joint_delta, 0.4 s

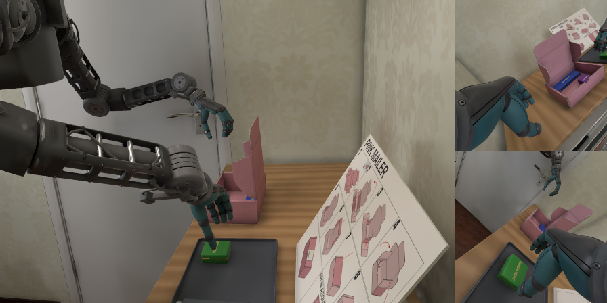R joints -11 67 -22 104 99 -34 -79, 409 -337 890, 23 2 -97, 35 93 10, 77, tips 14 1 124, 21 93 125, 4 93 125, -12 93 121. L joints 10 35 -22 107 53 -56 -11, 516 158 982, 5 -21 -98, -78 61 -18, 44, tips 15 -17 124, 21 -76 125, 4 -76 125, -12 -77 122. Torso joints 657. Base. Camera 305 -1058 1283, 19 94 -28, 97 -22 -7

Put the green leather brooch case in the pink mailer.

R532426466426476487453499t500500500i499499500m500500500r500500500 L500500500500500500500501t500500500i500501500m500500500r500500500 B500500500
